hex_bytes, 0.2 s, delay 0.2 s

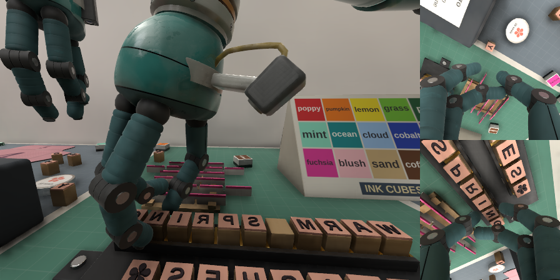R -50 87 124, -24 97 -2, -51 -14 -85, 8, tips 0 -21 145, 12 20 146, -12 -13 126. L -178 -4 197, 0 100 0, -38 0 92, 4, tips 0 17 146, 12 -20 146, -12 13 127. Base. Camera 124, 0 19 98, 100 0 0

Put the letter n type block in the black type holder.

7CC827702800800800F11800800800800800800800800800800800800800800800FBB800800800800800800800800800800800800
